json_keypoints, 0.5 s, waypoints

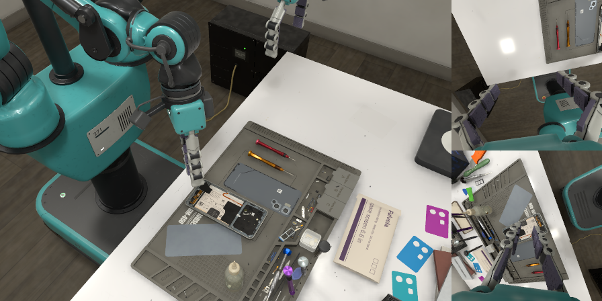R 480 -116 119, 20 -19 -96, -76 59 -27, 26. L 483 233 201, 0 0 -100, 0 -100 0, 116. Camera 761 -431 704, -34 52 -78, 84 54 -1
{"right": {"points": [456.9, -93.2, 234.5, 497.8, -129.4, 125.3, 462.9, -102.3, 112.9]}, "left": {"points": [483.0, 233.8, 321.0, 482.7, 165.5, 201.2, 482.8, 301.5, 200.8]}}

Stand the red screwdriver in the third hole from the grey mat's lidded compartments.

{"right": {"points": [426.5, -7.9, 206.5, 504.6, -23.6, 114.0, 466.7, -42.6, 96.5]}, "left": {"points": [482.8, 271.1, 319.8, 482.7, 203.1, 199.7, 482.8, 339.1, 199.8]}}
